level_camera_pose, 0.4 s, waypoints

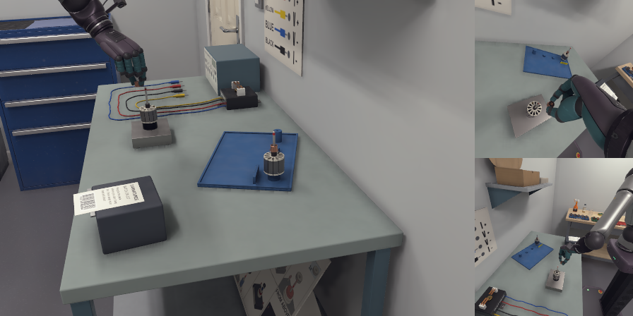R -264 303 1129, 11 98 14, 81 0 -59, 3, tips 15 35 125, 16 61 125, 6 44 68, -10 41 61, -21 40 55. Base. Camera 469, -2 42 91, 100 4 0
R434576532511598514581500441003t500500500i500500500m500500500r500500500l500500500 B500500500

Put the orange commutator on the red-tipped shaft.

R436576535510598514581500441000t501506498i501495499m500500501 B500499500
